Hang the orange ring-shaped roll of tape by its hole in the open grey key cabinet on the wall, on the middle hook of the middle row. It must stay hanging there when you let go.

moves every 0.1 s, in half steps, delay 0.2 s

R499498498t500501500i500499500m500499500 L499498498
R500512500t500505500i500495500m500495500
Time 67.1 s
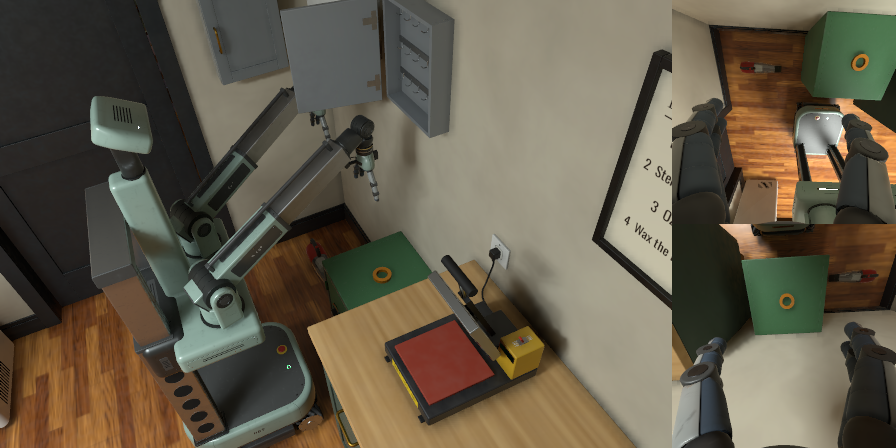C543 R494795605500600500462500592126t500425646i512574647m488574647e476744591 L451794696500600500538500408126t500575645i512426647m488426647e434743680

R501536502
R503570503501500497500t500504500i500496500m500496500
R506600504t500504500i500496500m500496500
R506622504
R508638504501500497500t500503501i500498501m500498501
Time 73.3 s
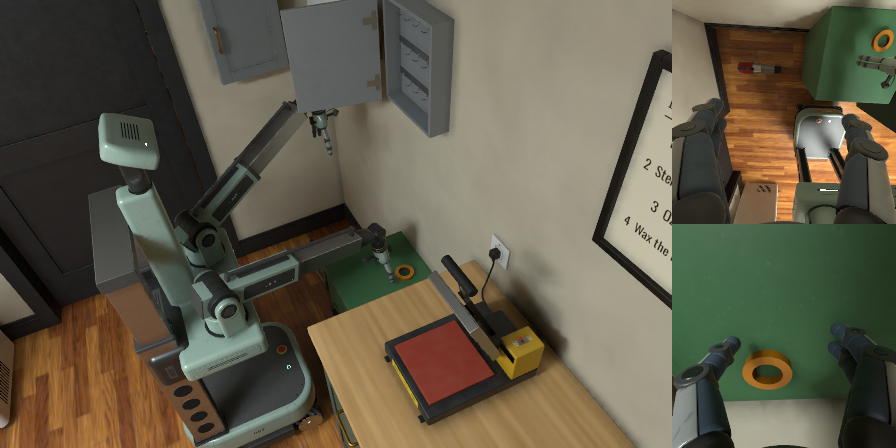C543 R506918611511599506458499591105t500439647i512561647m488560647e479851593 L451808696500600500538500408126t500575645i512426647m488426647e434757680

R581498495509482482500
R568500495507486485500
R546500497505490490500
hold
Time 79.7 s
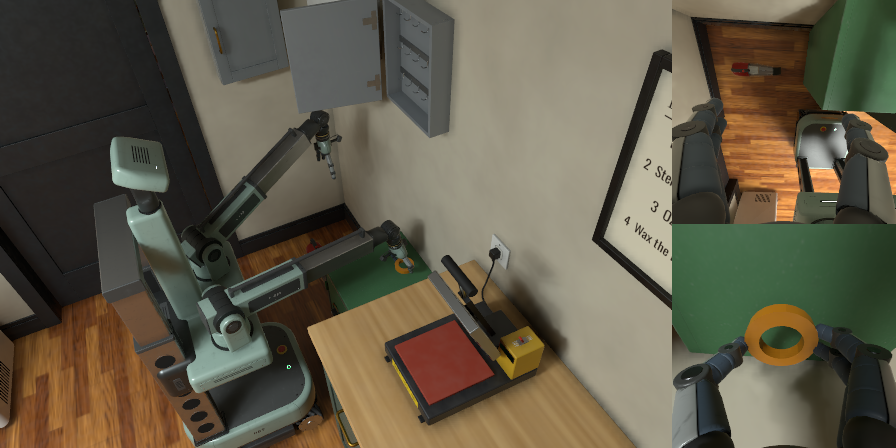C543 R524910613521597514446499584071t500452645i512541646m488541646e491848590 L451840696500600500538500408126t500575645i512426647m488426647e434787680

R499438498e502440499 Le499492496
R499436498e500438500 Le497494499
R499436498e500438500 Le497494499
R500438500e502442499 Le499494498
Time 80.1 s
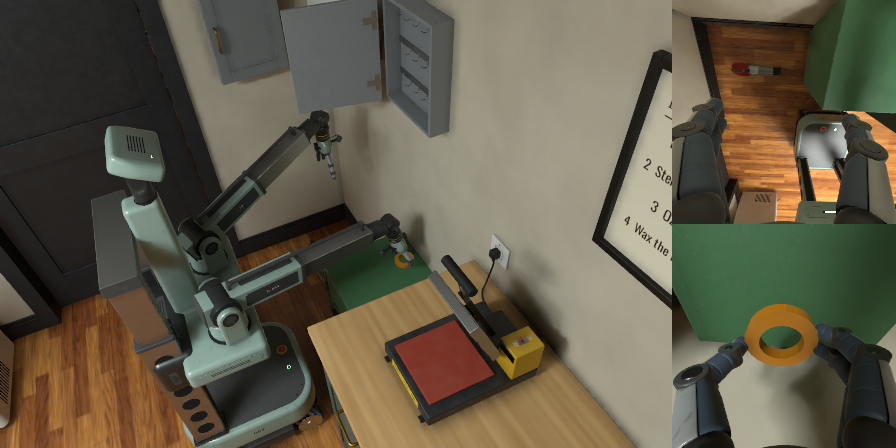C543 R524901613521597514446499584071t500452645i512541646m488541646e491840590 L451840696500600500538500408126t500575645i512426647m488426647e434786679

R500442500e503444501 Le497492499
R500444500e503446501 Le497492499
R500448500e500448500 Le497494499
R500448500e500448500 Le497492499
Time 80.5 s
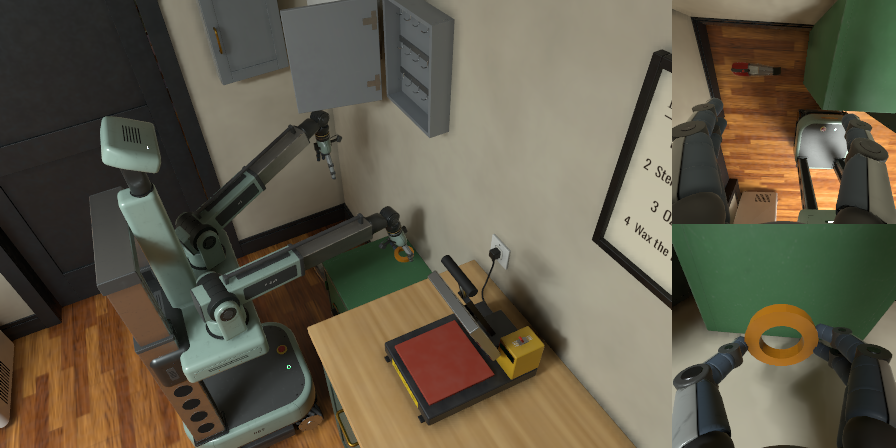C543 R524892613521597514446499584071t500452645i512541646m488541646e491831590 L451840696500600500538500408126t500575645i512426647m488426647e434785679

R500442500e500444500 Le497492499
R499444498e500446500 Le497492499
R499446498e500448500 Le497492499
R499448498e500448500 Le499492498
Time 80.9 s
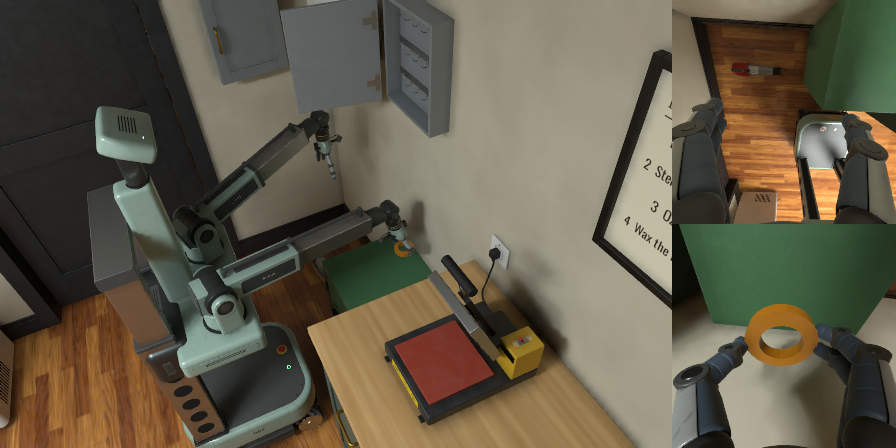C543 R525884613521597514446499584071t500452645i512541646m488541646e491823590 L451840696500600500538500408126t500575645i512426647m488426647e433783679

R500444500e502444499 Le499490498
R500442500e503442501 Le499490498
R500440500e500442500 Le497490499
R497442499e500444500 Le497490499
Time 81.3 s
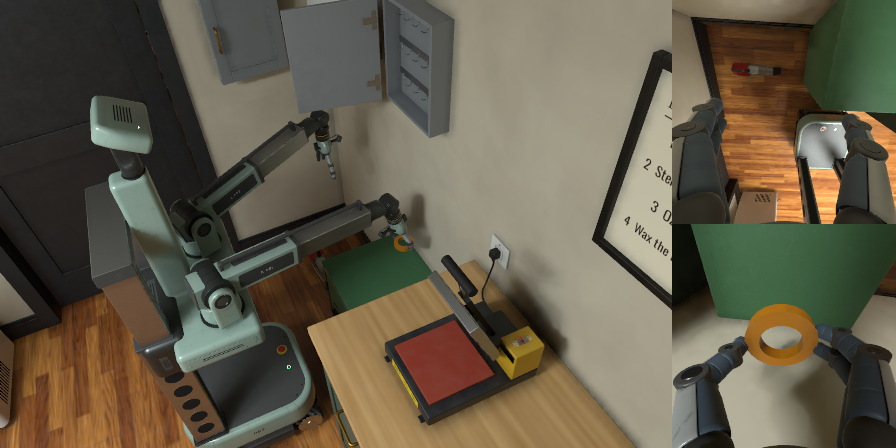C543 R525876613521597514446499584071t500452645i512541646m488541646e491815590 L451840696500600500538500408126t500575645i512426647m488426647e433782679

R497444499e500446500 Le497492499
R497448499e500450500 Le499492498
R500450500e503452501 Le499492498
R500454500e503454501 Le499490498
